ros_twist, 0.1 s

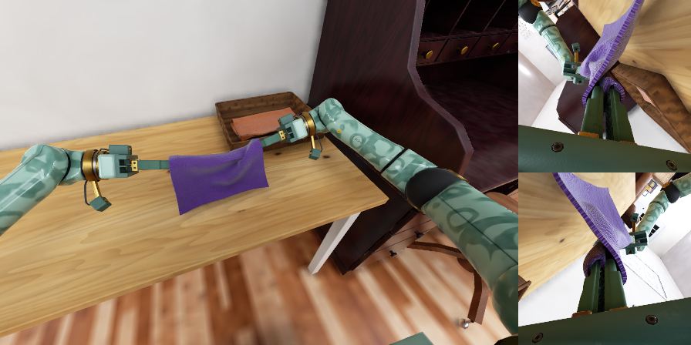R 601 -119 926, -6 96 -26, -80 11 59, 3. L 582 113 925, 6 -96 -26, 77 21 -60, 5. Base. Head -14 46. Camera 206 -20 1238, 68 -17 -72, -25 -97 0

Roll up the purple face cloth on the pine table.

right_twist: {linear: {x: -0.064, y: -0.002, z: -0.074}, angular: {x: -0.17, y: 0.23, z: -0.07}}
right_gripper: {position: 0.000}
left_twist: {linear: {x: -0.067, y: -0.009, z: -0.074}, angular: {x: 0.13, y: 0.24, z: 0.04}}
left_gripper: {position: 0.007}
cmd_vel: {linear: {x: 0.000, y: 0.000}, angular: {z: 0.00}}
head: {pan: 0.00, tilt: 0.00}
